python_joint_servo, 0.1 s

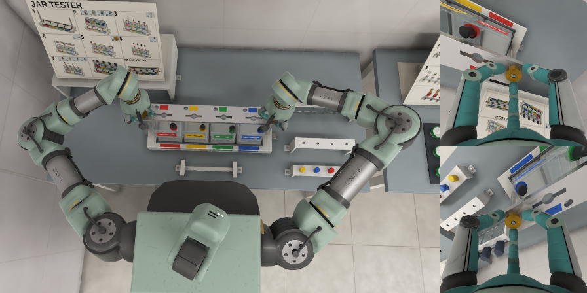R joints 111 44 -120 115 -107 83 -165, 449 -226 238, 0 0 -100, 89 46 0, 36, tips 0 -26 147, 22 13 146, -22 13 147. L joints 73 46 -68 114 -144 130 160, 451 229 238, 0 0 -100, -79 62 0, 35, tips 0 26 147, 22 -12 146, -22 -13 146. Torso joints 419. Base. Camera 80 -44 1283, 24 0 -97, 3 -100 0
right.servo_j([1.929, 0.773, -2.097, 2.008, -1.867, 1.445, -2.888])
right.gripper.move(0.036)
right.move_thumb(0.000, -0.026, 0.147)
right.move_index(0.022, 0.013, 0.146)
right.move_middle(-0.022, 0.013, 0.147)
left.servo_j([1.273, 0.808, -1.179, 1.998, -2.519, 2.276, 2.784])
left.gripper.move(0.035)
left.move_thumb(0.000, 0.026, 0.147)
left.move_index(0.022, -0.012, 0.146)
left.move_middle(-0.022, -0.013, 0.146)
torso.move(0.419)
base.move(0.000, 0.000, 0.000)

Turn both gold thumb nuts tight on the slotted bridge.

right.servo_j([1.927, 0.773, -2.095, 2.006, -1.868, 1.447, -2.868])
right.gripper.move(0.028)
right.move_thumb(0.000, -0.021, 0.147)
right.move_index(0.018, 0.011, 0.146)
right.move_middle(-0.018, 0.010, 0.147)
left.servo_j([1.274, 0.808, -1.182, 1.996, -2.516, 2.272, 2.773])
left.gripper.move(0.028)
left.move_thumb(0.000, 0.021, 0.146)
left.move_index(0.019, -0.011, 0.146)
left.move_middle(-0.019, -0.011, 0.146)
